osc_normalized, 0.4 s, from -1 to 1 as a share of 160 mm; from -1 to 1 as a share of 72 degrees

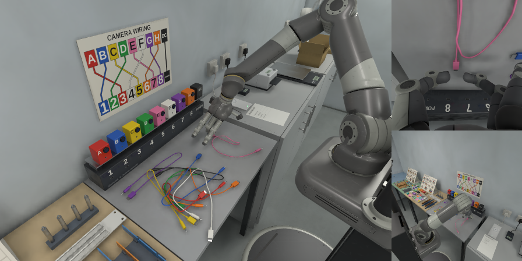R 613 61 897, 25 11 -96, -24 97 5, 26, tips 0 -26 158, 30 125 157, 0 23 160, -30 125 157. Base. Camera 1 725 1558, 59 -54 -60, -67 -75 1

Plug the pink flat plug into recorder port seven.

[0.000, 0.001, -0.159, 0.000, 0.000, 0.000, 0.66, 0.000, 0.000, 0.000, 0.000, 0.000, 0.000, 0.000, 0.000, 0.000, 0.000, 0.000, 0.000, 0.000, 0.000, 0.000]
